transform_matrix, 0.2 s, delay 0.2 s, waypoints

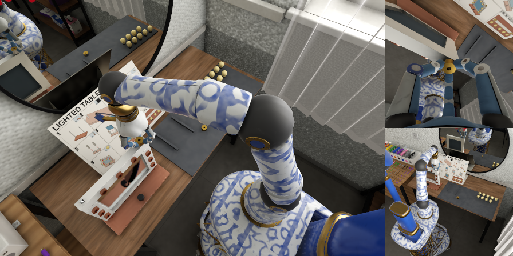R 499 122 285, -1 1 -100, 0 -100 -1, 21, tips 0 -18 146, 17 10 146, -15 9 146. Base. Camera 171 277 905, 30 -41 -86, -80 -60 0
matrix: 1.000 -0.001 -0.006 0.499 -0.001 -1.000 0.006 0.122 -0.006 -0.006 -1.000 0.285; gripper: 0.021; thumb: 0.000 -0.018 0.146; index: 0.017 0.010 0.146; middle: -0.015 0.009 0.146
base: 0.000 0.000 0.000

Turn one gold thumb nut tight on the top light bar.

matrix: 0.859 -0.513 -0.006 0.498 -0.513 -0.859 0.000 0.123 -0.005 0.003 -1.000 0.285; gripper: 0.006; thumb: 0.000 0.000 0.137; index: -0.002 -0.003 0.134; middle: 0.002 -0.005 0.134
base: 0.000 -0.001 -0.001
